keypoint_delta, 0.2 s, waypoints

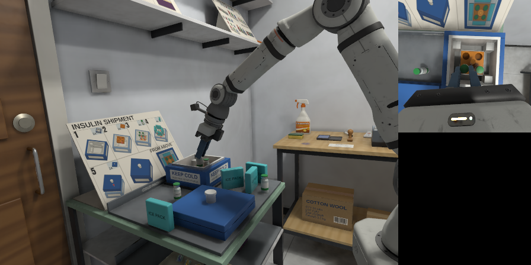R -9 215 820, -39 90 20, 45 0 89, 19. Camera 333, -1 17 99, 100 7 0

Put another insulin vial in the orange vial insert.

R501505500508500516491500483
